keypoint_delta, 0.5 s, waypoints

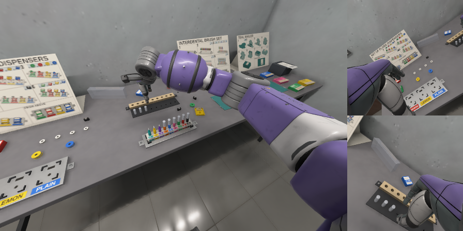R -134 330 456, 0 100 0, -42 0 91, 15, tips 15 26 125, 15 68 125, 6 43 74, -10 40 66. L -439 118 6, 0 100 0, 43 0 -90, 96, tips 15 12 123, 21 -106 124, 4 -106 125, -13 -107 122. Base. Head -25 45. Camera 441, 0 70 71, 100 0 0

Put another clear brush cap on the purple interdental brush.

R480576529500500500500500500t500500500i500499500m500500500r500500500 L500500500500500500500500500 B500500500 E500500
